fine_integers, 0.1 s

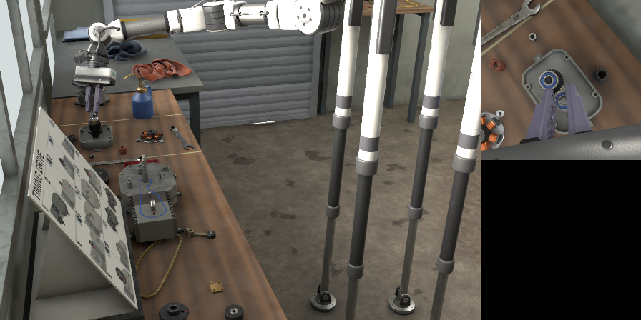R 882 -101 101, 10 47 -88, 98 -20 1, 14. Base. Camera 491 1485 690, -3 -90 -43, -100 3 0
88160,-10130,10132,-21483,-17666,-5539,1366,0,0,0

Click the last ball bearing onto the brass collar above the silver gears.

88162,-10132,9629,-21478,-17667,-5544,1366,-2,0,-1
